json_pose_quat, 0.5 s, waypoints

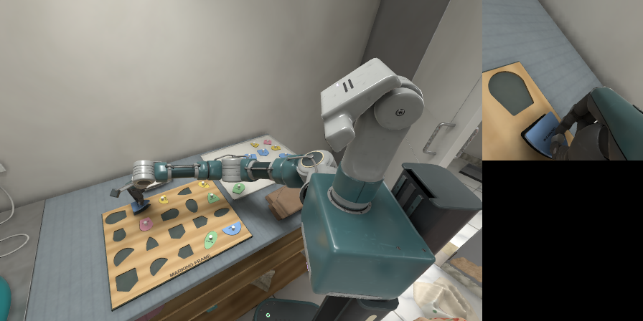R 709 -266 58, -3 -1 -100, 85 -53 -2, 2, tips 15 34 124, 16 58 125, 7 45 65, -10 42 57, -22 41 52. Base. Camera 246 315 735, 6 -80 -60, -100 -9 2
{"arm": {"position": [0.709, -0.266, 0.058], "rotation": [0.003, -0.875, -0.483, 0.014], "gripper": 0.002, "thumb": [0.015, 0.034, 0.124], "index": [0.016, 0.058, 0.125], "middle": [0.007, 0.045, 0.065], "ring": [-0.010, 0.042, 0.057], "little": [-0.022, 0.041, 0.052]}, "base": [0.000, 0.000, 0.000]}

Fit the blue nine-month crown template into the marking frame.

{"arm": {"position": [0.713, -0.265, 0.056], "rotation": [0.001, -0.875, -0.484, 0.011], "gripper": 0.000, "thumb": [0.016, 0.041, 0.122], "index": [0.017, 0.052, 0.123], "middle": [0.007, 0.045, 0.064], "ring": [-0.011, 0.042, 0.057], "little": [-0.021, 0.040, 0.053]}, "base": [0.000, 0.000, -0.001]}
